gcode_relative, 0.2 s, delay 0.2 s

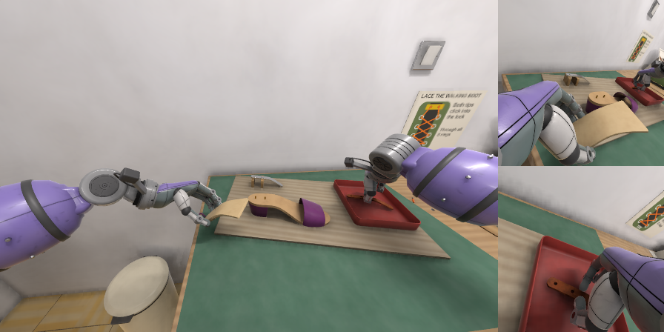R 617 -422 26, -5 -7 -100, 79 -62 0, 4, tips 18 33 107, 19 59 109, 6 45 63, -10 42 56. L 543 60 73, -31 -73 -61, -92 39 0, 44, tips 14 -16 124, 21 -75 126, 4 -75 125, -13 -72 121. Base. Camera 221 -7 368, 88 -7 -46, -8 -100 0

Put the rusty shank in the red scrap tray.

T1 G91 G1 X0.0 Y0.0 Z0.0 A0.0 B0.0 C0.0 S3.9
T1 M100 (thumb) -1.0 -7.0 3.0
T1 M100 (index) -1.0 8.0 4.0
T1 M100 (ring) 0.0 -1.8 -0.1
T2 G91 G1 X0.0 Y0.0 Z0.0 A0.0 B0.0 C0.0 S29.2
